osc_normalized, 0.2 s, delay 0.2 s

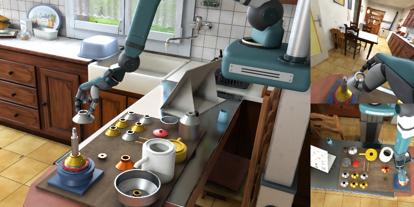R 577 297 262, 4 46 -89, 100 -9 0, 17, tips 15 25 124, 16 70 125, 6 45 63. Camera -49 1162 750, 35 -85 -39, -91 -40 6

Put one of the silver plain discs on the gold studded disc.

[0.008, 0.064, -0.011, -0.001, 0.004, 0.016, 0.95, 0.000, 0.000, 0.000, 0.000, 0.000, 0.000, 0.000, 0.000, 0.000]
